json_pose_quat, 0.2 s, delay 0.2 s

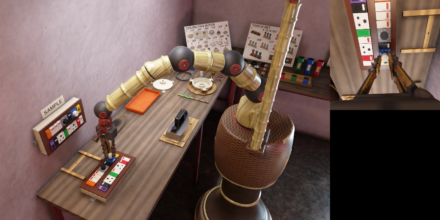R 636 435 94, 0 0 -100, 100 0 0, 23. Base. Camera -47 1204 1122, 35 -72 -61, -90 -43 0
{"arm": {"position": [0.636, 0.435, 0.094], "rotation": [0.002, 0.707, 0.707, 0.001], "gripper": 0.023}, "base": [0.000, 0.000, 0.000]}

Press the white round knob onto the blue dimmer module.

{"arm": {"position": [0.638, 0.435, 0.085], "gripper": 0.012}}
